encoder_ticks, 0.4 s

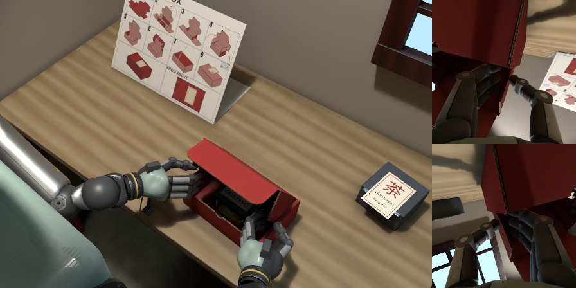R joints 36 53 -103 118 53 -27 -41, 504 -122 105, 88 38 -30, -35 93 14, 15, tips 0 -16 143, 23 15 146, 0 16 146, -23 18 147. L joints 37 48 -106 117 58 -31 -45, 504 98 109, 89 -36 -30, 33 93 -14, 15, tips 0 18 144, 23 -14 147, 0 -14 146, -23 -16 146. Torso joints 820. Base. Camera 66 -349 990, 47 41 -78, 65 -76 -1
2459,2653,871,3386,2649,1742,1579,15,0,-16,143,23,15,146,0,16,146,-23,18,147,2472,2596,845,3380,2710,1698,1538,15,0,18,144,23,-14,147,0,-14,146,-23,-16,146,820,0,0,2048

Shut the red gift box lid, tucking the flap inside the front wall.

2558,2825,875,3537,2355,1670,1808,27,0,-23,145,23,21,147,0,21,147,-23,22,147,2599,2759,805,3541,2442,1606,1770,26,0,22,145,23,-21,147,0,-21,146,-23,-21,146,821,0,0,2048
